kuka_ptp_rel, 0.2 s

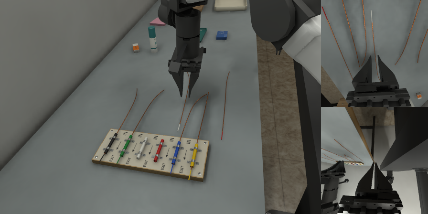R joints 6 -23 151 41 43 -74, 224 -185 880, 4 74 -67, -100 8 3, 4. L joints 41 60 46 71 90 -42, 442 8 838, 4 -3 -100, 99 12 4, 18. Camera 290 520 1214, 32 -72 -61, -94 -33 -10

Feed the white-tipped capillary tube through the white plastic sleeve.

L: PTP_REL {A1 -0.05, A2 0.41, A3 0.00, A4 0.00, A5 -0.21, A6 -0.13}
